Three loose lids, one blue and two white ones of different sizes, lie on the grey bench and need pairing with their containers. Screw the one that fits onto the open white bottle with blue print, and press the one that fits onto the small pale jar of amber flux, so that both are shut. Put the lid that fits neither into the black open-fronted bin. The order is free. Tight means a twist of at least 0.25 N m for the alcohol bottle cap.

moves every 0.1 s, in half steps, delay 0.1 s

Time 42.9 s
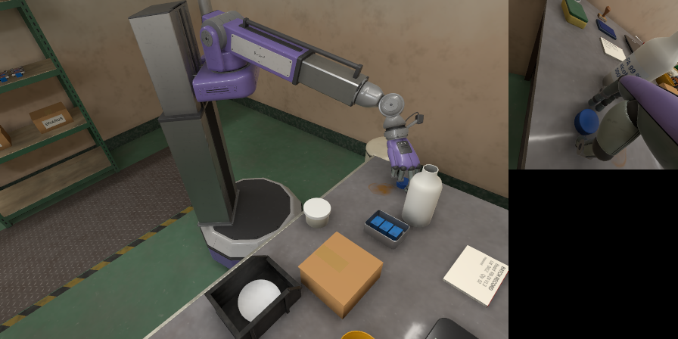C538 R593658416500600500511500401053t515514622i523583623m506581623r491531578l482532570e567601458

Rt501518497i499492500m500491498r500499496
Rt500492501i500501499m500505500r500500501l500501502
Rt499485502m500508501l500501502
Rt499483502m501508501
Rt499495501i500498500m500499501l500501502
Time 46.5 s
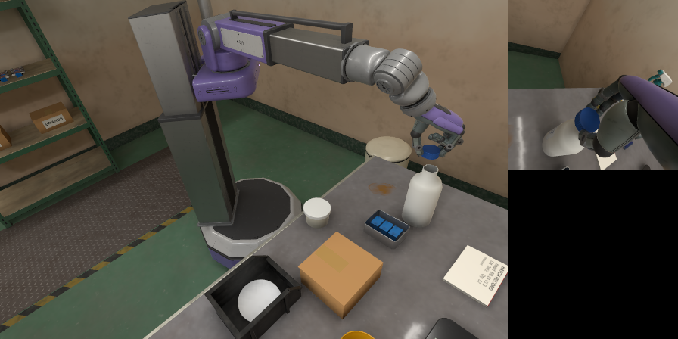C538 R589609386500600499600500498030t515524622i523570623m505567623r492529564l483531556e547559408

R504498458502456500500
hold
hold
hold
R500498502
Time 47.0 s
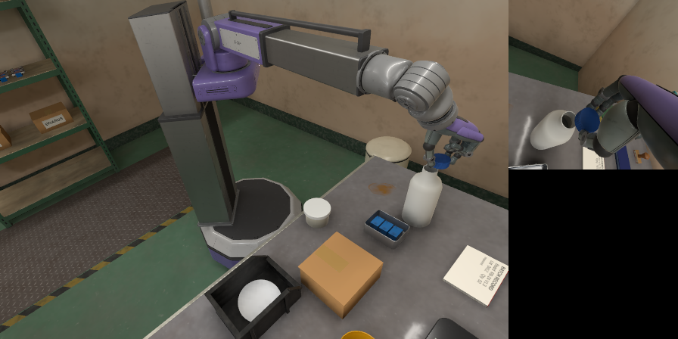C538 R589609378500600500597500524030t515524622i523570623m505567623r492529564l483531556e551559390

R499500504500498498500
R497510514500484498500
R493520523500472500500
R495526523500470500500
R495526519500476500500
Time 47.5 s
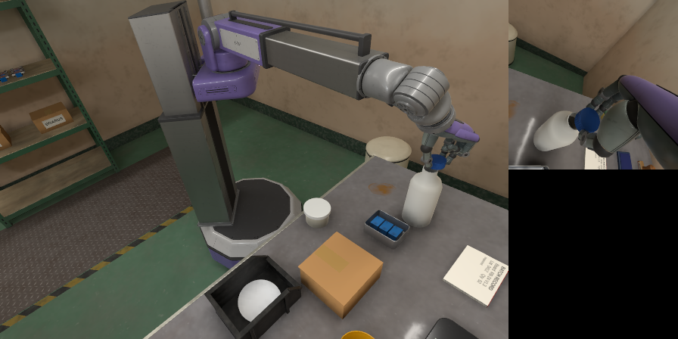C538 R589612381500600500594500535030t515524622i523570623m505567623r492529564l483531556e551561389

R497524512500486500500
R497518505
R498516501500498500500
R500516502
R500510502
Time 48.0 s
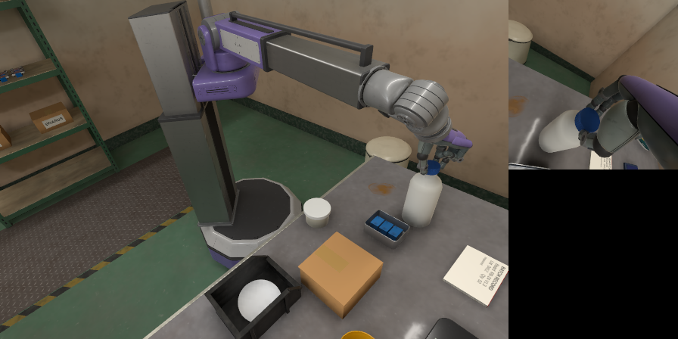C538 R588617383501600500590499543030t515524622i523570623m505567623r492529564l483531556e552566389

Rt501529489
hold
hold
hold
hold
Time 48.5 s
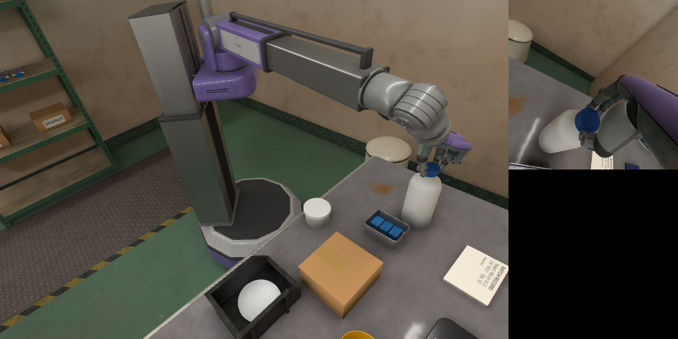C538 R588618383501600500590499543030t514524622i523570623m505567623r492529564l483531556e552567389

R499498504
hold
hold
hold
R500502502
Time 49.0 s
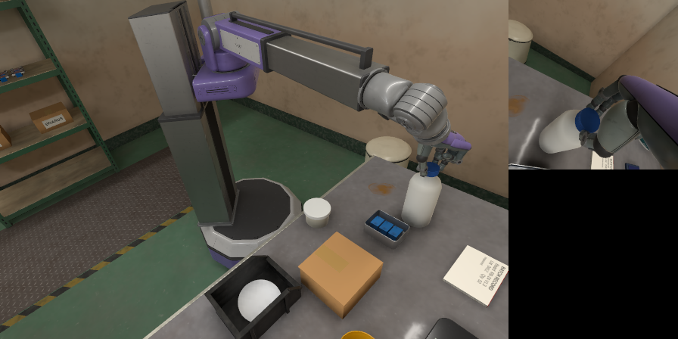C538 R588618383501600500590499543030t514524622i523570623m505567623r492529564l483531556e552567389

R500510502
R500516502500510502500
R500516502500524502500
R498516501500552502500
R498514500500584500500t506529490
